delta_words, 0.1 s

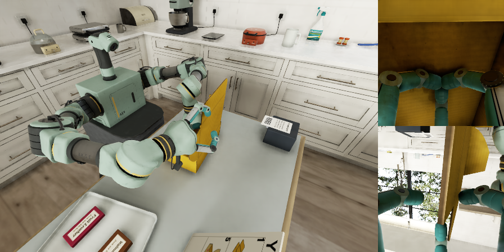R 52 314 382, 70 14 70, -59 -44 68, 51, tips 0 -33 134, 29 17 135, -29 17 135. L 29 541 540, 14 98 -15, 99 -13 5, 0, tips 0 8 130, 6 -4 130, -7 -3 132. Base. Camera 555, 0 64 76, 100 1 0

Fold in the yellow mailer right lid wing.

R right 1 up 3 away 1 tipnear 6 tipright 10 close 3t500500499i499500499m501499499 L down 12 near 1 tipaway 0 open 1t500500502i499496501m501502499 B500500500
